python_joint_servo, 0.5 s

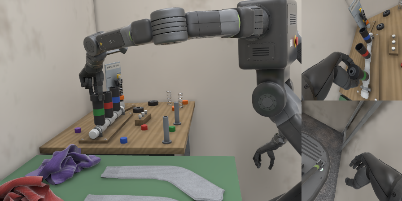R joints -41 14 -6 75 31 6 -17, 59 -280 477, 0 0 -100, 100 0 0, 40, tips 15 20 124, 21 74 126, 4 75 125, -12 75 122, -28 77 109. L joints 93 69 -98 82 107 -48 -26, 527 405 958, 1 1 -100, -84 54 0, 47, tips 16 -14 125, 24 -75 125, 7 -75 125, -10 -41 57, -21 -41 52. Torso joints 309. Base. Camera -282 1353 1180, 51 -84 -20, -86 -51 -6
right.servo_j([-0.715, 0.239, -0.100, 1.303, 0.546, 0.107, -0.291])
right.gripper.move(0.040)
right.move_thumb(0.015, 0.020, 0.124)
right.move_index(0.021, 0.074, 0.126)
right.move_middle(0.004, 0.075, 0.125)
right.move_ring(-0.012, 0.075, 0.122)
right.move_little(-0.028, 0.077, 0.109)
left.servo_j([1.615, 1.209, -1.714, 1.437, 1.860, -0.844, -0.460])
left.gripper.move(0.047)
left.move_thumb(0.016, -0.014, 0.125)
left.move_index(0.024, -0.075, 0.125)
left.move_middle(0.007, -0.075, 0.125)
left.move_ring(-0.010, -0.041, 0.057)
left.move_little(-0.021, -0.041, 0.052)
torso.move(0.309)
base.move(0.000, 0.000, 0.000)

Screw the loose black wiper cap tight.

right.servo_j([-0.715, 0.238, -0.099, 1.302, 0.545, 0.108, -0.292])
right.move_index(0.021, 0.075, 0.126)
left.servo_j([1.471, 0.921, -1.454, 0.849, 2.154, -1.506, -1.549])
left.gripper.move(0.032)
left.move_thumb(0.016, -0.035, 0.121)
left.move_index(0.023, -0.063, 0.123)
left.move_middle(0.006, -0.064, 0.122)
left.move_ring(-0.010, -0.043, 0.056)
left.move_little(-0.021, -0.041, 0.051)
